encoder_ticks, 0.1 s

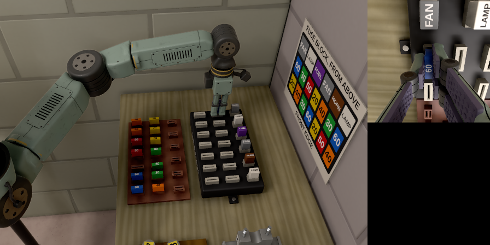R joints -64 102 87 63 81 98 -1, 767 335 70, 0 0 -100, 1 -100 0, 8. Torso joints 584. Base. Camera 587 -424 823, 7 68 -73, 100 -9 1
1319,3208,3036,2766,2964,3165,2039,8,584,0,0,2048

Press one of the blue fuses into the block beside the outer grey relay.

1321,3208,3036,2763,2963,3167,2041,0,584,0,0,2048
